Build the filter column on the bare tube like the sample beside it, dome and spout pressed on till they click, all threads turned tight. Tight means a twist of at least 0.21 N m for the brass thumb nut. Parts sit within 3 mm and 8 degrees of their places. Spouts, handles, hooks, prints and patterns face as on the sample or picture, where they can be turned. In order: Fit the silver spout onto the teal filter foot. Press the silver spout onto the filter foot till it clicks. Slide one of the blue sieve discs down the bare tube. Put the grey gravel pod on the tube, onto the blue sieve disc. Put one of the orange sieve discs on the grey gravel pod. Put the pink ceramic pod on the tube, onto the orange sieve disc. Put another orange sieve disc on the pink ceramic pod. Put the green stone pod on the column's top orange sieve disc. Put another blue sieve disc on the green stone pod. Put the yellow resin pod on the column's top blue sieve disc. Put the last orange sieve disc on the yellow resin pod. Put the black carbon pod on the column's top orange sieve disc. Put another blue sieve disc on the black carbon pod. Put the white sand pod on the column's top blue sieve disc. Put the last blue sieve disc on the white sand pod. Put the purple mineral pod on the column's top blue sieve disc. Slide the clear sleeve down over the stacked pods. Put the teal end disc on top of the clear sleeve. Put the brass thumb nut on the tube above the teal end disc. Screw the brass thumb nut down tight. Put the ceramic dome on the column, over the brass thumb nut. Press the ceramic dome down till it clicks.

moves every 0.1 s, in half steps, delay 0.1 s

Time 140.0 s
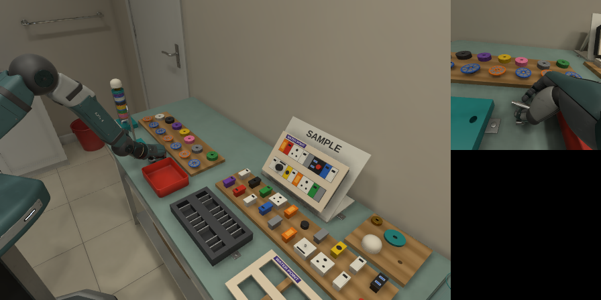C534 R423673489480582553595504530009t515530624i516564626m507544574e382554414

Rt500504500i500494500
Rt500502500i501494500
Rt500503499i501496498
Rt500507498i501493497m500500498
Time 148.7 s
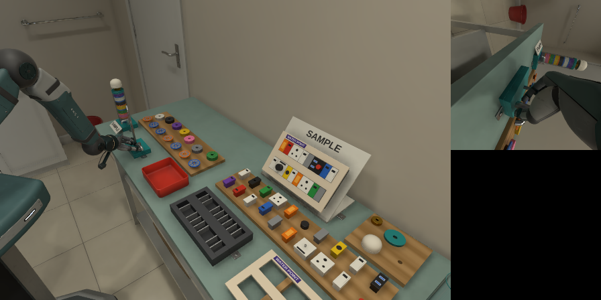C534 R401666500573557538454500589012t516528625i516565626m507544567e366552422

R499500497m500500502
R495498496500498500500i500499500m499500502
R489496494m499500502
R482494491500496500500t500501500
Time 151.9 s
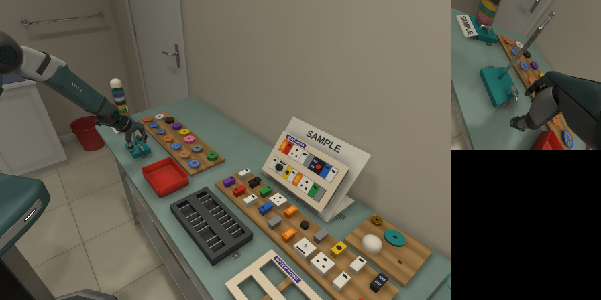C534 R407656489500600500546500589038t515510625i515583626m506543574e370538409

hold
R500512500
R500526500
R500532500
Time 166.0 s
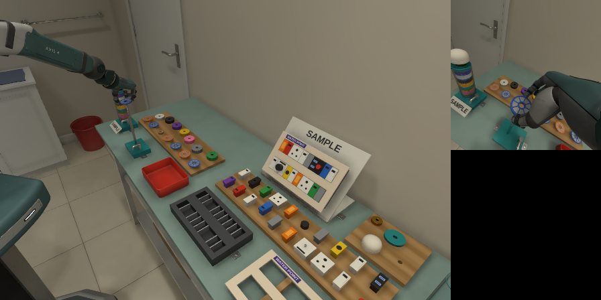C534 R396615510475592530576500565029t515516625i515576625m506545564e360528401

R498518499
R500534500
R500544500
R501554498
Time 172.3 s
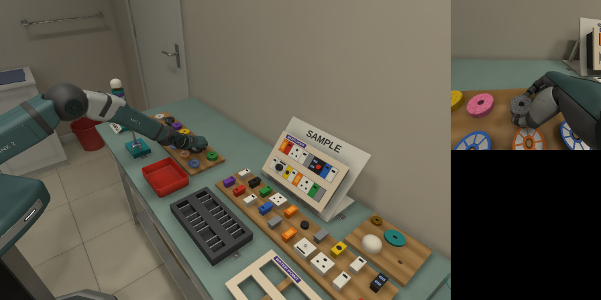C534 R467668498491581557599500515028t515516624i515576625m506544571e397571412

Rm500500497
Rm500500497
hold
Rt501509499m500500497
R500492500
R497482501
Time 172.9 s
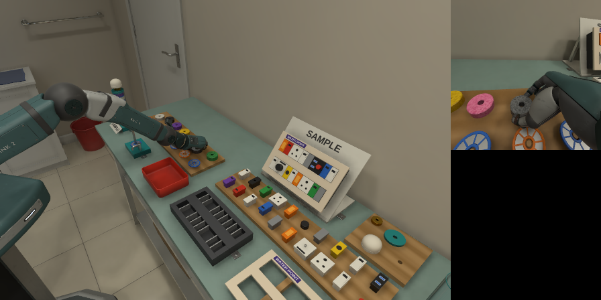C534 R467668498491581557599500515028t515516624i515575625m506544566e397571412

R480462503500498500500m500500497
R457446505500494500500
R437432508501492498500
R425428512500490500500
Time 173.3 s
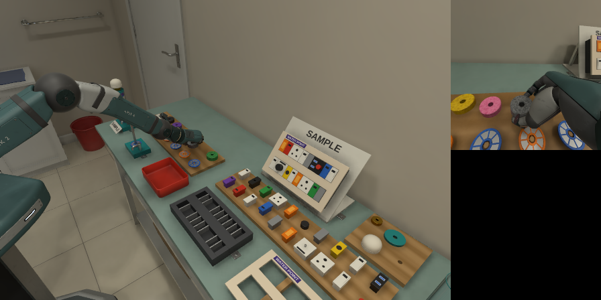C534 R461660499490581557598500517028t515516624i514575625m506544563e394564411

R420426515500490500500
R418424514500488500500
R418424514500488500500
R418424514499488502500
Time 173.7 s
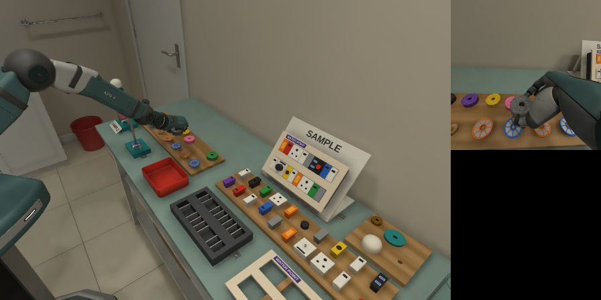C534 R445644502486581557597499525028t515516624i514575625m506544563e385549409

R420422515499488502500
R420422515499488502500
R418424514500488500500
R418426514500486500500
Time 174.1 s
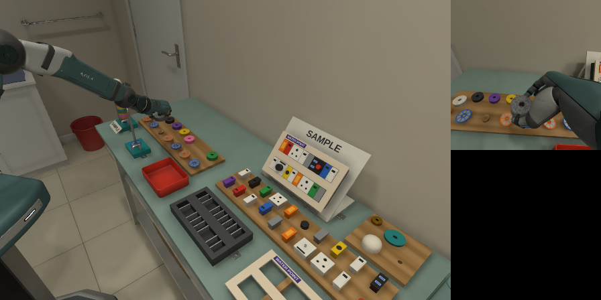C534 R427626505481581555594500534028t515516624i514575625m506544563e372534403

R413432516500486500500
R408438517499486502500
R402454517499484502500
R402470517500484500500
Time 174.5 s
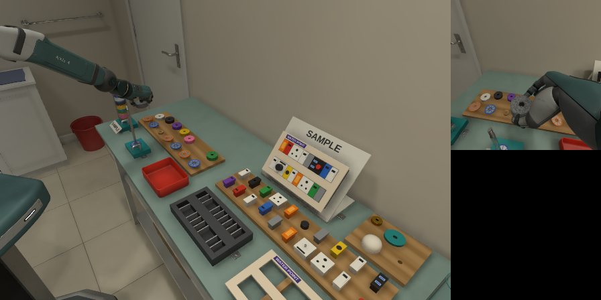C534 R408614508475581553590500543028t515516624i514575625m506544563e363527398

R420490515500486500500
R447504510500490500500
R472508507
hold
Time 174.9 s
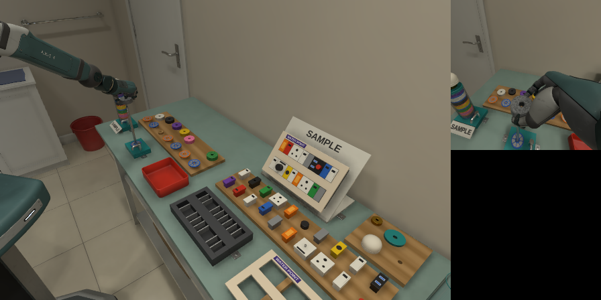C534 R397613510472581551587499549028t515516624i514575625m506544563e359526397

hold
hold
R500506500
R500516500
R500530500
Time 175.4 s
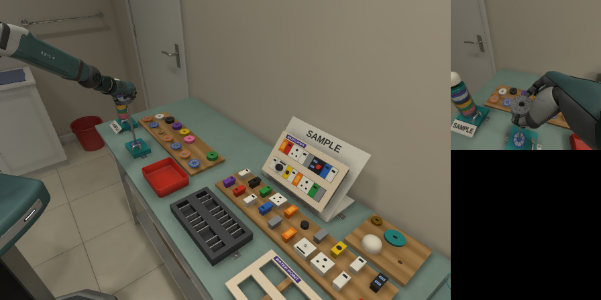C534 R396614510471581551587500550028t515516624i514575625m506544563e359526398

R500542500
R501554498
R501562498
R501580498
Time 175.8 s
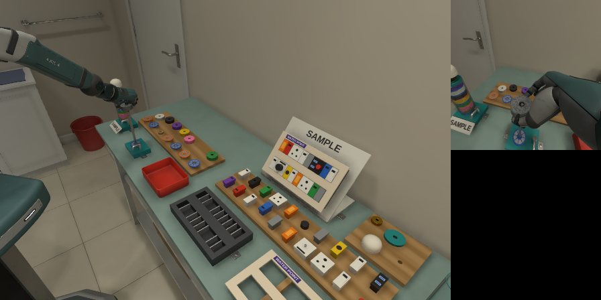C534 R396622510471581551587500550028t515516624i514575625m506544563e361529402

R500598500
R500610500
R500612500
R501608498
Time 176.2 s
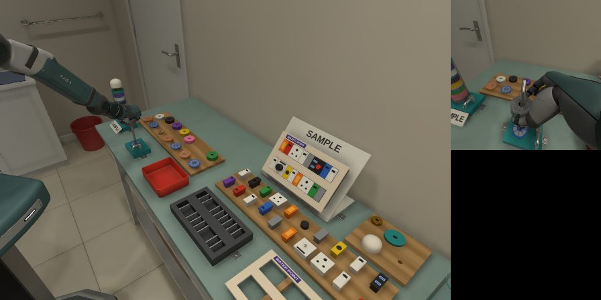C534 R396642510471581551587500550028t515516624i514575625m506544563e364537410

R501600498
R501576498
R501550498t500506499i501494499m500501500
R501524498t500502500i500498500
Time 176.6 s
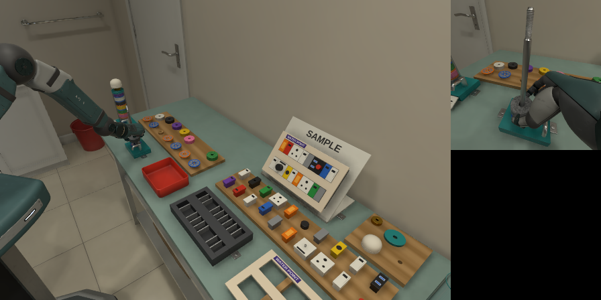C534 R396663510471581551587500550028t515516624i514575625m506544563e368551420

Rt500499500i500501500m500499500
Rt500497500i500503500m500499500
Rt500495500i500505500
hold
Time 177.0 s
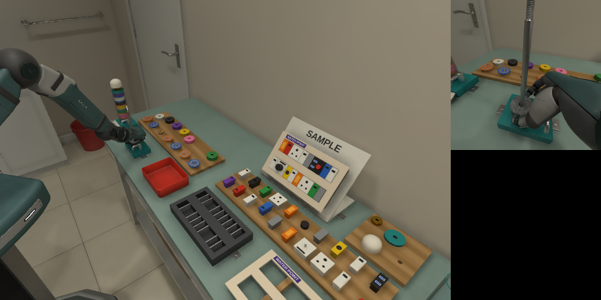C534 R396665510471581551587500550031t515515624i514577626m506544563e368552420

Rt500498500i500503500m500500504
Rm500500506
Rt500501500m500500508
Rm500500506
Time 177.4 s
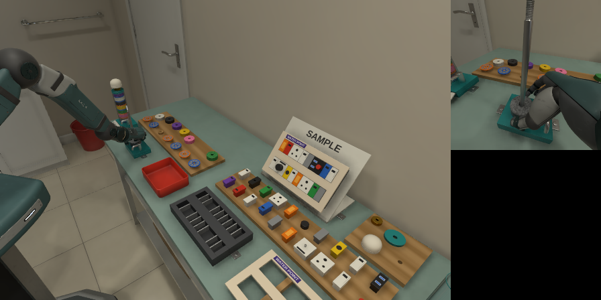C534 R396665510471581551587500550036t515511624i514581626m506543568e368552420

Rm500500505
Ri501500500
hold
R500498500t500498500i500502500
R500490500i500502500
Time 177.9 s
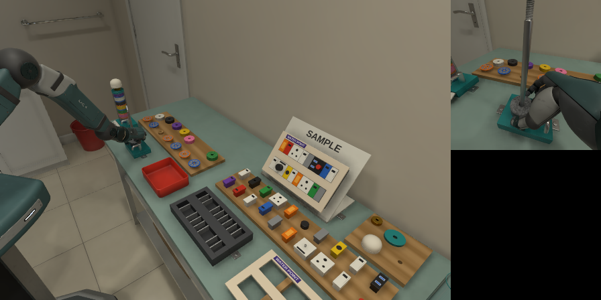C534 R396665510471581551587500550035t515512624i515581626m506543574e368552420

R503480499
R514466490498502499500
R533456480494502498500
R563456479489502494500
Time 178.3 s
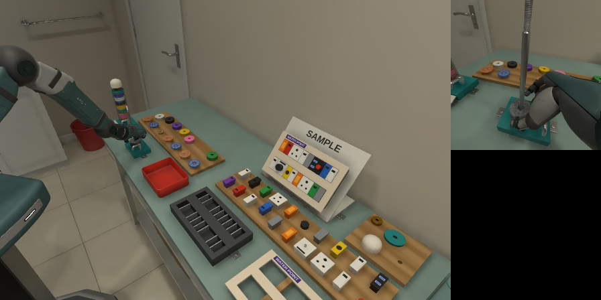C534 R398660509472582550587500549038t515511624i515583626m506543574e369547417

R588464486484502492500
R599486509482498491500
R601506532483494489500
R594524552485492490500
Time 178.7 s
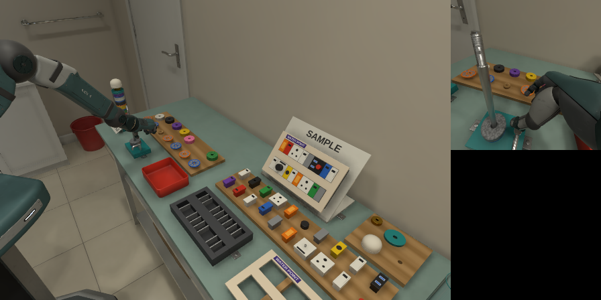C534 R416655508477588541587500549038t515511624i515583626m506543574e375550415

R579530562488492493500
R554530554493494495500
R531524537499498497500
R515514518
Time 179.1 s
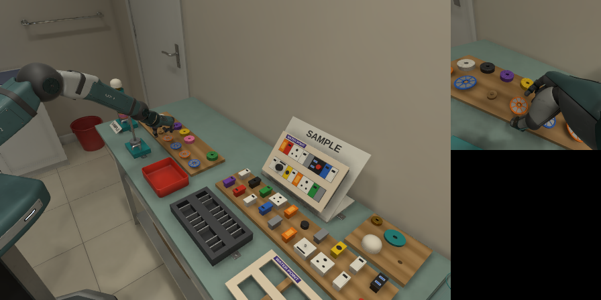C534 R430661519479592532585501553038t515511624i515583626m506543574e381565421

hold
R502500501
hold
R500502500
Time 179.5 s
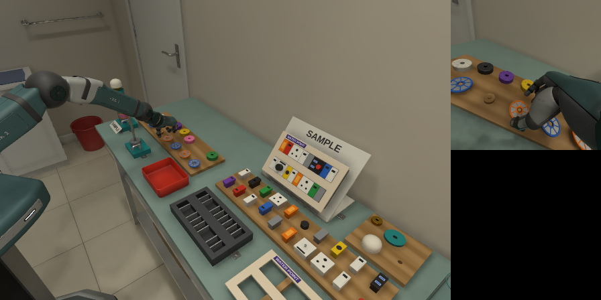C534 R431662521479592533585500553038t515511624i515583626m506543574e381566422

R500512500
R500524500t500501500
R500528500t500505500i500496500
R500524500t500503500i500497500
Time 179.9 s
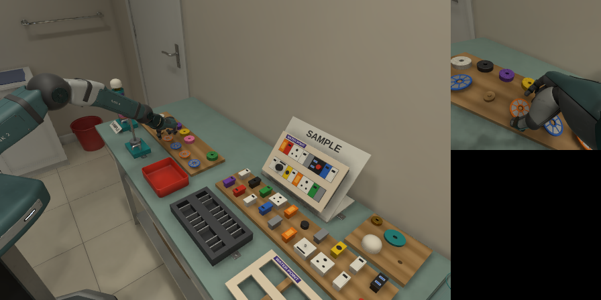C534 R431665521479592533585500553037t515511624i515583626m506543574e382568422

R501514498t500504500i500496500
Rt501500500i500499500
Rt500499500
Rt500504500i500495500
hold
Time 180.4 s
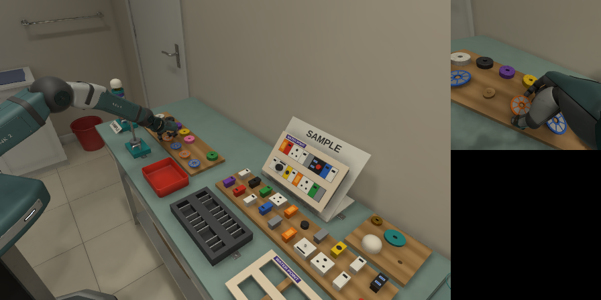C534 R431668521479592533585500553033t515514625i515579626m506543574e382570423

hold
Rt500502500
Rt501506499i501493499m500500497
hold
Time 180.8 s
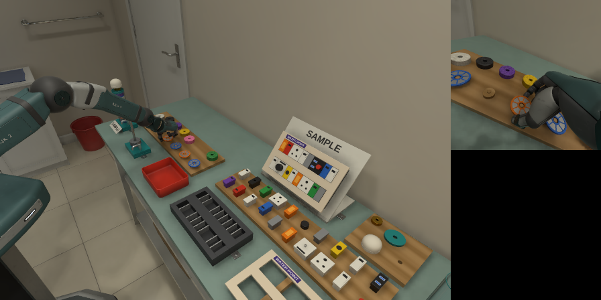C534 R431668521479592533585500553030t515516625i515577626m506543574e382570423

Rt501508499i501492499m500500497
Rm500500497
Rt500507499m500500497
Rm500500497
hold
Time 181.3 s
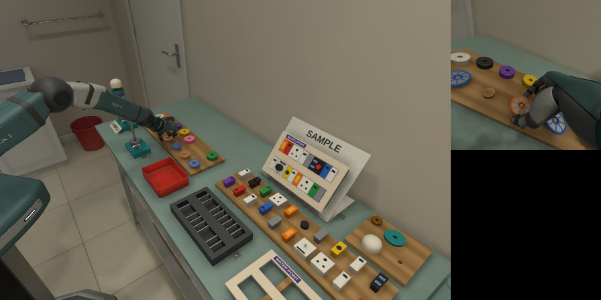C534 R431668521479592533585500553028t515516624i515576625m506544569e382570423

R500498500m500500497
R500490500
R498476499
R493452497
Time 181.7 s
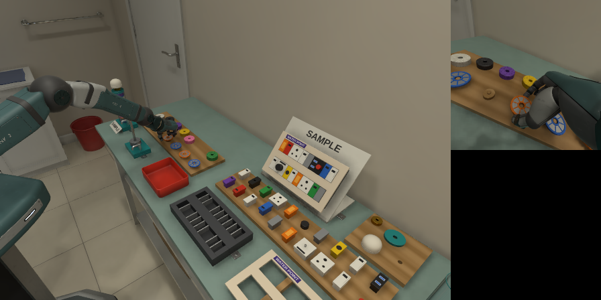C534 R431666521479592533585500553028t515516624i515576625m506544565e382570423

R486430493500498500500
R476412489
R468402484500496500500i500493499m500501499
R462398482
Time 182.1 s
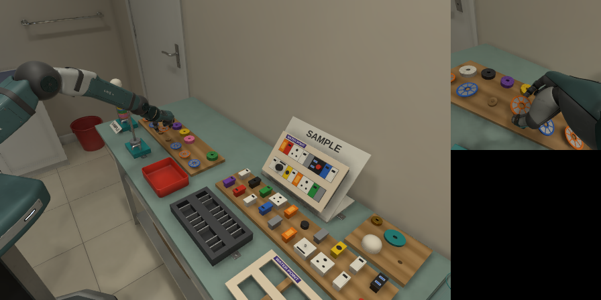C534 R428652519479592533584500554028t515516624i515576625m506544565e379559420

R460398481497496501500
R458400482497496501500
R453402482500494500500
R445408482500494500500
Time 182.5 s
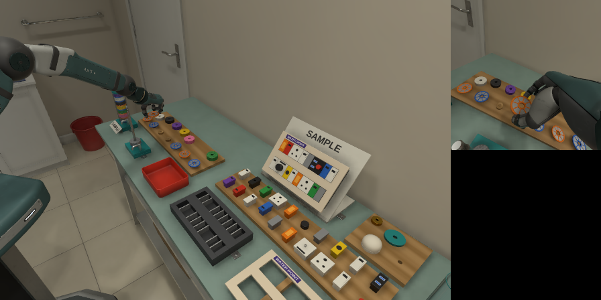C534 R419631515478592532583500556029t515516624i515576625m506544564e373543412

R436416482500492500500
R420436485498490499500
R411460486497488501500
R424488491497490501500
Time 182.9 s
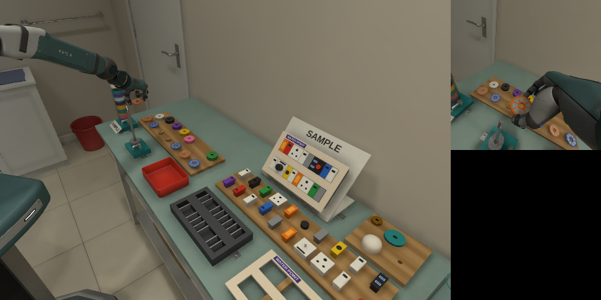C534 R405615511476592531579500561029t515516624i515576625m506544564e365531403

R448504496500492500500
R473508498
hold
hold
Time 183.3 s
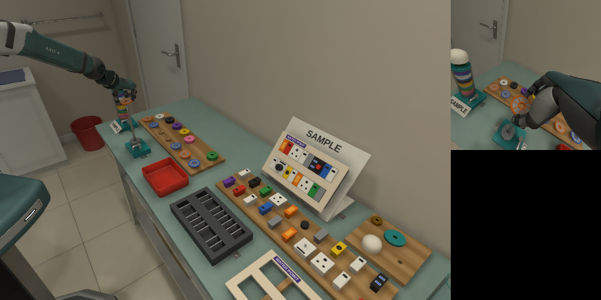C534 R396615510475592530576500565029t515516624i515576625m506544564e360528401

hold
R500508500
R500518500
R500532500
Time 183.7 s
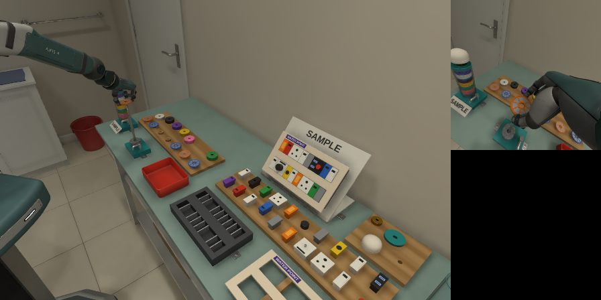C534 R396616510475592530576500565029t515516624i515576625m506544564e360528401

R500542500
R500550500
R500554500
R500572500
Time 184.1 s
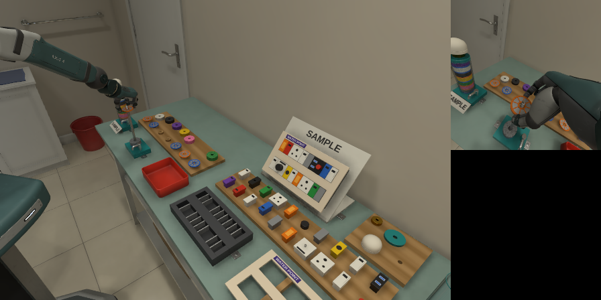C534 R396625511475592530576500565029t515516624i515576625m506544564e361531404

R501588498
R500600500
R500602500
R501600498
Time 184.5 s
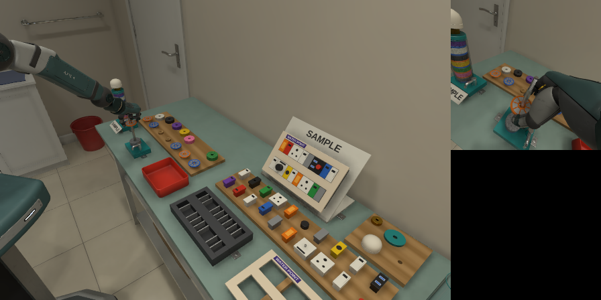C534 R396644511475592529576500565029t515516624i515576625m506544564e364538411

R501594498
R500570500
R500544500t501505500i501495500
R501520498t500502500i500498500
